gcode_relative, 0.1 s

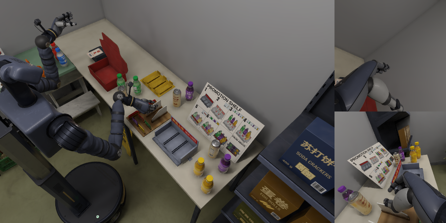R 575 -246 175, 80 -17 -57, -18 -98 3, 9, tips 15 29 125, 15 64 125, 6 44 74, -10 40 66, -22 39 60. L 546 331 543, 92 -40 5, -40 -92 -1, 96, tips 15 12 123, 21 -106 124, 4 -106 125, -13 -107 122, -28 -104 102. Base. Camera -70 -867 1272, 47 38 -80, 62 -78 -1

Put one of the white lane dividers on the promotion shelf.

T1 G91 G1 X0.1 Y0.5 Z-0.8 A0.3 B0.0 C0.0 S9.7
